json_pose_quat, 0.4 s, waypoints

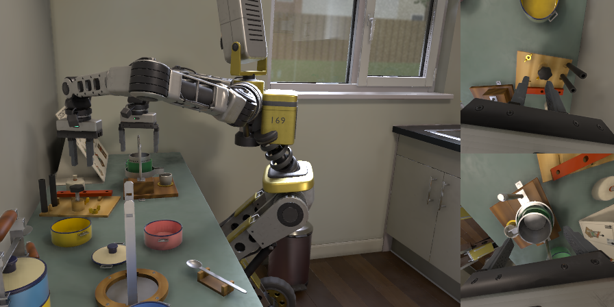R 397 83 146, 0 0 -100, 99 13 0, 101. L 478 317 157, 0 0 -100, 99 10 0, 33. Base. Camera -85 1312 465, 13 -96 -25, -99 -14 3
{"right": {"position": [0.397, 0.083, 0.146], "rotation": [0.000, 0.660, 0.751, 0.000], "gripper": 0.101}, "left": {"position": [0.478, 0.317, 0.157], "rotation": [0.002, -0.670, -0.743, 0.001], "gripper": 0.033}, "base": [0.000, 0.000, 0.000]}

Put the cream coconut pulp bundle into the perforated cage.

{"right": {"position": [0.439, -0.029, 0.146], "rotation": [0.002, 0.667, 0.745, -0.002]}, "left": {"position": [0.566, 0.200, 0.129], "rotation": [0.000, -0.598, -0.802, -0.001]}}
